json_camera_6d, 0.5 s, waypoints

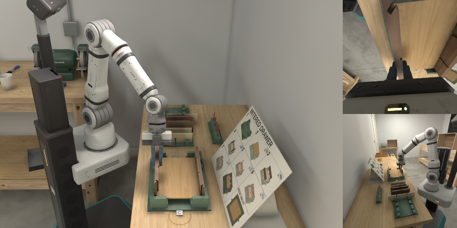R -54 187 1264, 0 99 14, 100 0 2, 15. Camera 1717, 1 -88 -48
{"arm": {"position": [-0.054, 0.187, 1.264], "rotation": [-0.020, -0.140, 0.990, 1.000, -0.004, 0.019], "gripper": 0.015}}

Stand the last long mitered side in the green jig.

{"arm": {"position": [-0.055, 0.198, 1.266], "rotation": [-0.020, -0.139, 0.990, 1.000, -0.004, 0.020], "gripper": 0.000}}
